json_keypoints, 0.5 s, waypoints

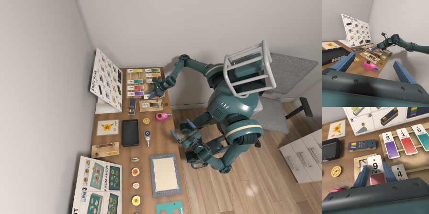R 516 -225 76, 68 0 -73, 0 -100 0, 41. L 361 104 186, 46 -89 -7, -88 -46 9, 110. Base. Camera 585 491 1004, -13 -54 -83, -99 12 7
{"right": {"points": [434.0, -224.7, 164.0, 515.6, -194.3, 76.1, 515.8, -255.1, 76.3]}, "left": {"points": [305.8, 209.9, 194.8, 303.3, 73.5, 192.3, 418.0, 133.5, 180.3]}, "base": [0.0, 0.0, 0.000]}

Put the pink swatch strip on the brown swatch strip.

{"right": {"points": [444.1, -181.4, 161.6, 526.1, -154.9, 74.1, 526.2, -206.8, 73.9]}, "left": {"points": [305.8, 210.0, 194.5, 303.2, 73.6, 192.1, 417.9, 133.6, 180.1]}, "base": [-0.2, 0.0, 0.000]}
